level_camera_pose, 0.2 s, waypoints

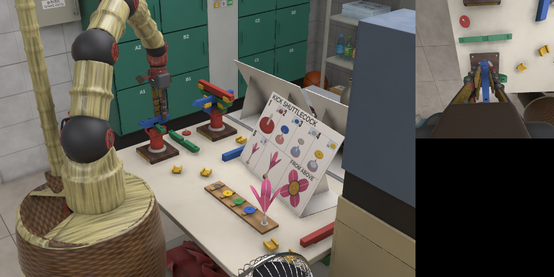R -208 814 1728, 0 100 -1, 57 0 -82, 19. Base. Camera 983, -1 47 88, 100 3 0
R448703682500600499557500418019 B500500500

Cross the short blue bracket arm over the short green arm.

R448705682500600500557500418011
